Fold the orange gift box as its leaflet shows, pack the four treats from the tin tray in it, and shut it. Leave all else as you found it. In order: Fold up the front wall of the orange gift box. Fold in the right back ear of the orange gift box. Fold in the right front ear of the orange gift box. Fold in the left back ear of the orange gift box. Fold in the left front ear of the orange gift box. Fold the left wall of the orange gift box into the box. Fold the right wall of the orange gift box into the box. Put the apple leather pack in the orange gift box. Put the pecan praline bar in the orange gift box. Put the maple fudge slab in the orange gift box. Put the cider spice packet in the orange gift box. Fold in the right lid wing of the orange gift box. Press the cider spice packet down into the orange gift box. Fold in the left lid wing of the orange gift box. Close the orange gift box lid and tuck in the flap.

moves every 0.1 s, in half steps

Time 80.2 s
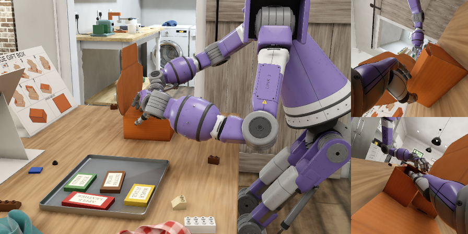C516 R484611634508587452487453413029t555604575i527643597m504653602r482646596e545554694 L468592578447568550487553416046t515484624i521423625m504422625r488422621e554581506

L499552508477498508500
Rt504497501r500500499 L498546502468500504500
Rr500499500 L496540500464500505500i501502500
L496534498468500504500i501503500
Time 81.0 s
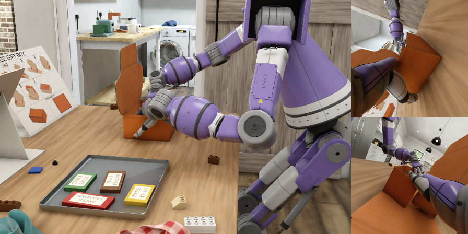C516 R484612634508587452487453413031t558603574i527643597m504653602r482645595e545554694 L468604578442576528486525404047t515484624i522421625m504422625r488422621e552580505

Rt503498501r500499503
Rt502499501 Li500503500
Rt501499501r501497504
Rt500499501 L498502500
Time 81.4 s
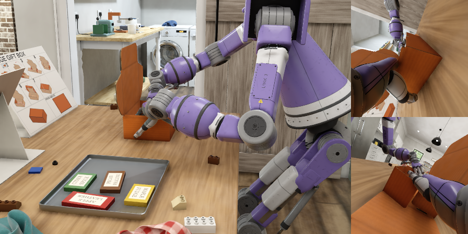C516 R484612634508587452487453413031t558603574i527643597m504653602r482644598e545554694 L468604578442576528486524404047t515484624i521422626m504422625r488422621e552580505

Rt499500501 Li500504500
L498502500496500500500t500495500i500501500m500505500r500505500
R510522495500502502500 L498502500488500501500t500490500m500510500r500510500
L496504500480500502500t500488500m500508500r500512500
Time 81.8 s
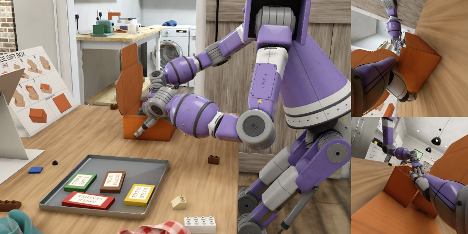C516 R484612634507587452486453413030t556604574i527643597m504653602r483643599e546554694 L468604579441577524485519403039t515477624i521422626m504426626r488428622e551580505

Rt501499501 L496504498478502504500t500500499i500503500m500500499r500502500
Rr500501500 L496504496482500503500t500499499i500505499m500500499
L496504496490500501500t501496498i499507499m500501499
Rr500501499 L498508498496500498500t501493499i499508499r500502500
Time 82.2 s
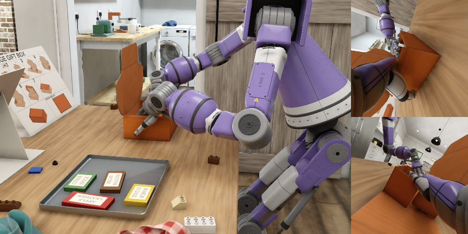C516 R484612634507587452486453413030t556604574i527643597m504653602r483645598e546554695 L467604579440578517484509402034t516473623i521423625m504425625r488429621e549579505

Rr500501498 L498516498t500492499i500510499m500505500r500502500
Rr500501499 L498524498t500495499i500510499
L498528496t500496499i500509499m501505500r500502500
L498530496
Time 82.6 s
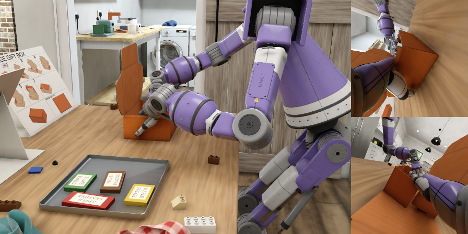C516 R484612634507587452486453413030t556604574i527643597m504653602r483645597e546554695 L467606579440578517485510402023t516467622i520428625m504429625r487431622e549579506

Rr499501498 L498538494t500497499i500509499m500505499
R508522495 L498540494r500502500
L498540494t501496499m500504499
Li501506499
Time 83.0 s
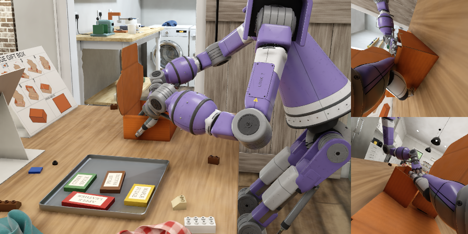C516 R484612634507587452486453413030t556604575i527643597m504653602r482644599e546554694 L468607579442580516486509401019t515466622i520433625m504433624r488433622e548579506

Rr500502496 Lt501495500r500502500
Rr500502496 L496530494m500502500
Rr500502495 L496516494i500505499m500503500
Rt502498500r500503494 L496508494t502494499i500506499r500502500
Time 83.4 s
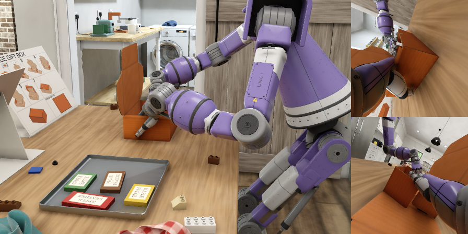C516 R484612634507587452486453413030t556604575i527643597m504653602r482645597e546555694 L468607579442581514486508401017t515465623i521433625m504434625r488434622e548579506

Rr500503494 L496508496m500504499
Rr500501496 L496508496t501494498i500507499
Rt503499500 Lt501493498m500504499r500502499
Rr500500499
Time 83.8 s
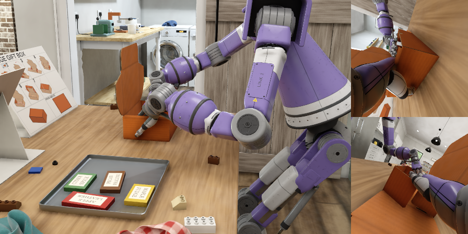C516 R484612634508587452486453413030t555604574i527643597m504653602r482646592e545555694 L467606579441580515485508401015t515465623i522435625m504435625r487436621e548579506

Lt501489497i499508498m500505499
Rr500500501 L498508496t502476490i499516495m500508498r500503499
L498506498t504465481i499522491m501512495r501504499
Rr500499502 L498506498r501504499
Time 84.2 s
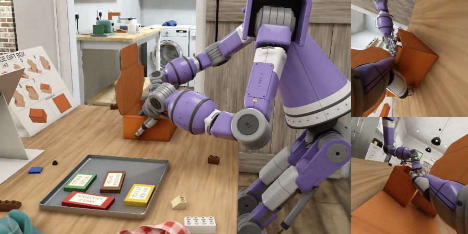C516 R484612634507587452486453413029t555604574i527643597m504653602r482647593e546555694 L467606578441580514486508401009t515463622i522439624m504438624r488438621e548579506

Rr500499502 Lt505465481i498521491m500511495r500504499
Rr500499503
Lr500504499
Rr499499503 Lt505466481i500519492m501510496
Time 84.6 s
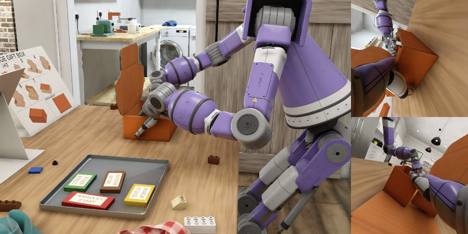C516 R484612634507587452487453413029t555604574i527643597m504653602r482646595e546555694 L467606578442580514486507401008t515463622i519440624m504439624r487438621e548579506

hold
Rt503499501r499498503
Rr500498503
hold
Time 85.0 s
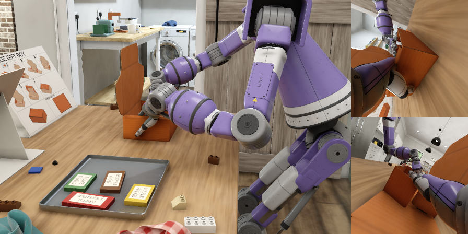C516 R484612634507587452487453413030t557604574i527643597m504653602r482645597e546555695 L467606578442580514486507401008t515462622i519440624m504439625r488438621e548579506

Rt502499501
Lt505467482
Rt502498500r501500500 L498512500t503474488i501514495m500508497r500503500
Rt501499500 L498520500t502479491i501510496m500506497r500502500
Rt502499500r500501499 L498528500t501483493i501508497m500504498
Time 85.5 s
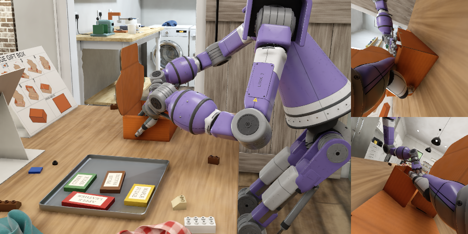C516 R484612634506588452487453413030t556604574i527643597m504653602r483645598e546555695 L467607578441580514486507401008t515463622i521440624m504439625r487439621e548579506

Rt502499500r500499500 L498536500t502486495
L498540498t502488496i499506498m500503499
Rr500500499 Lt502489497i499504499
Rt502499500r499500500 Lt502490497m500501500
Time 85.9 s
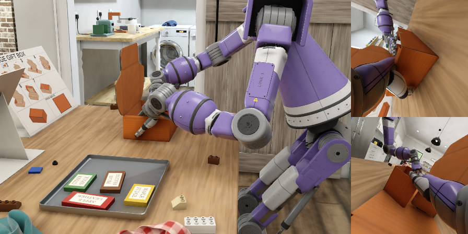C516 R484612634507587452487453413030t555604574i527643597m504653602r483644598e546555694 L467607578442580514488508401007t514464622i521442624m504440624r488439621e548579506

Rt503499500r500499501 Lt503491498i500502500
hold
Rr500499501
Lt503492497i500501499
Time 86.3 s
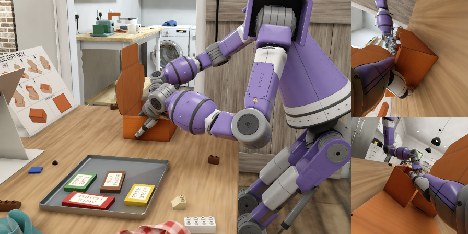C516 R484612634507587452487453413030t555604574i527643597m504653602r483643599e546555694 L467607578442581513488507401007t513464623i521443624m504441624r488440621e548579506

Rr500501500 Lt503492498
L498538500t503493498i500499500
L500540500t503494498m500499500
Lt503495498
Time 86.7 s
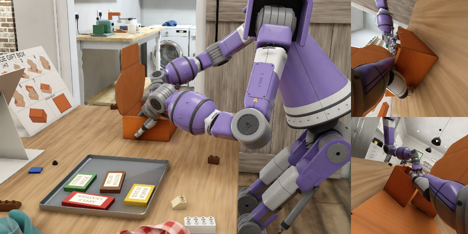C516 R485612634507587452487453413030t556604574i527643597m504653602r483645598e546555695 L467607578442581514487508401008t513465623i521442624m504441624r488440621e548579506

Rr500499501 Lt503495499
Rr499498501 Li500499500
hold
Rr499501498 Lt503495499
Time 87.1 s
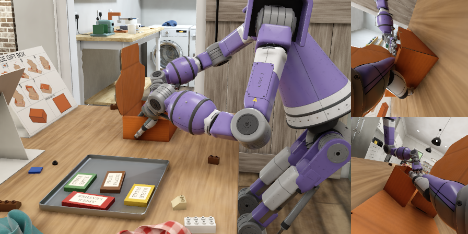C516 R485612634506588452487453413030t556604574i527643597m504653602r482643599e546555695 L467608578443581514487508401010t513465623i521441624m504440624r488440621e548579506

Rr500501499
Rt501499500 L498538498
R506520496500502500500 L498532498t502499500i500497501m500497501r500497500
R508520493500504500500 L500528498t502505501i500493501m500494501r500493501
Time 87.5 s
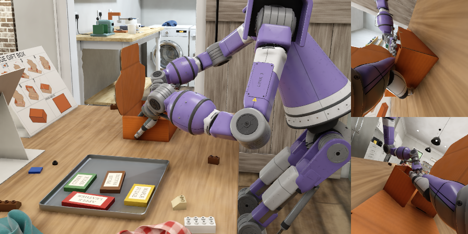C516 R485612634506588452486453413030t555604573i527643597m504653602r482644598e546555695 L467608578443581514487508401011t513466623i521440624m504439624r488440621e547579506

R509520491500504500500t500500501 Lt502509501i500491501m500493501r500492501
R511520491500504500500 Lt501509501r500494500
Rt499501500 Lt500505500m500497500r500497500
Rt498501500
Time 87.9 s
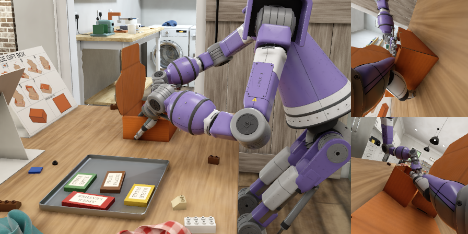C516 R485612633505587452484453413028t552605574i527643597m504653602r482644598e548555696 L467607579443581515486508401028t515475624i521432625m504432625r488431622e548579506

Rt500500499 L496534496503506510500e516506503
R508520495t502499500 L494538494503510510500e514504503
Rr500501500
Rt503498501
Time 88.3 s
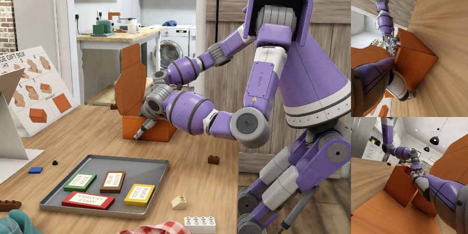C516 R486612633505587452484453413028t551606573i527643597m504653602r482646597e548555696 L467607579443581517484509402028t515475624i521432625m504432625r488431622e547579506

hold
Rr500500499 L496534496
Rt501499500 L498522496
Rt501500500r500499500 L498510496503504510500
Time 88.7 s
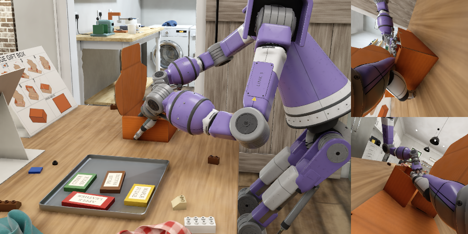C516 R486612633505587452484453413028t550605574i527643597m504653602r483644599e548555696 L467607578444581516483508402028t515475624i521432625m504432625r488431622e547579506

Rr500501498 L496510498
hold
Rt500500501 L498512498
Rr499503496
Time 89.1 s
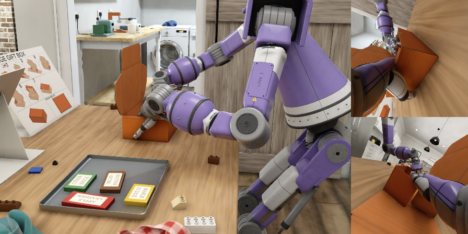C516 R486612633504588452484453413028t551606574i527643597m504653602r483643600e548555696 L467607578442580517483508402028t515475624i521432625m504432625r488431622e547579506

Rr499503495 Lt500497500i500502500m500503500r500504500
Rt501499500r499503495 L500510498t500496500i500504500m500505500r500505500
Rr499503495 L500508498t500496500r500505500
Rr500503494 Lt500496500i500504500m500505500r500505500
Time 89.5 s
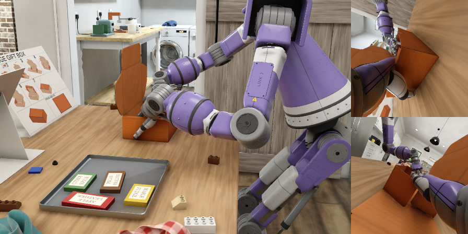C516 R485612633504588452484453413028t550606574i527643597m504653602r482644599e548555696 L467607578441579517483508402020t515471624i521435625m504436625r488436622e547579506

Rt501500500r500504493 L498508498t500497500i500504500m500505500r500505500
Rt501500500r499504492 Lt500497500i500504500m500505500r500505500
Rt500501500r499505491 L500508498t500497500i500504500m500505500r500505500
Rt501500500r499504492 Lt500496500i500504500m500505500r500505500
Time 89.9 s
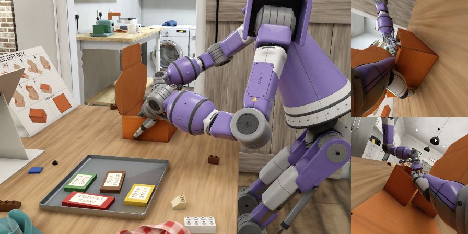C516 R486612633504588452484453413027t550606574i527643597m504653602r482649591e548555696 L467607578441579517482508402011t515468624i521440625m504442625r488442622e548579506

Rt502499501r500499498 Lt500501500i500504500m500505500r500506500
Rr500499500 Li500504500m500501500r500500499
Rr500499502 Li500504500
Rt502498500r500500502 Li500505500
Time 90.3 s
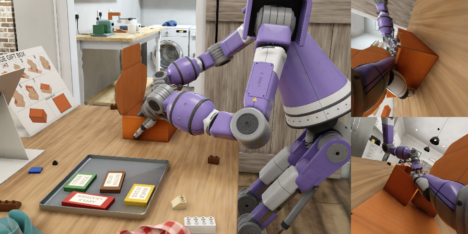C516 R486612633504588452484453413028t551606574i527643597m504653602r482649590e548555696 L467607578441579517482508402010t515469624i521445625m504444626r487442621e548579506

Rt503498500r500499503 Li500505500
Rt505497500r500498503 Lt501491498i500504498m500503499
Rt504499500r500498503 Lt503475491i499512494m500508496r500502499
Rr500498503 Lt505463482i499520489m501511494r501504498
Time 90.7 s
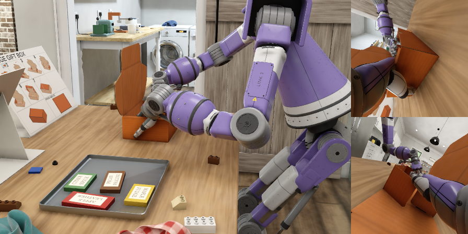C516 R485612633505587452484453413029t552605574i527643597m504653602r482647593e548555696 L467607578441579517482508402004t515466624i520447625m504445625r487443621e548579506

Rr500498503 L500512498t504467485i499518491m501510495
Rt499500500 L500520498t503474489i500514493m500509496r500502499
Rr500499502 L500528498t502478492i500512495m500507497r500501500
Rr500499502 L500536498t502480493i499510496m500506498
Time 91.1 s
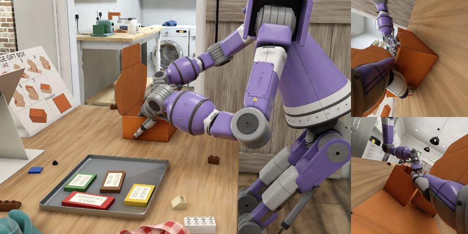C516 R485612633505587452484453413028t549606574i527643597m504653602r482646595e548555696 L467607578441579517483508402004t515465624i521447625m504446625r488443621e548579506

Rt501500500r500499502 L500540498t502482494i499509497m500505498
Lt502484495i499508497m500505498r500501500
Rr500499502 Lt502485495
Lt503486495i499507497m501504498
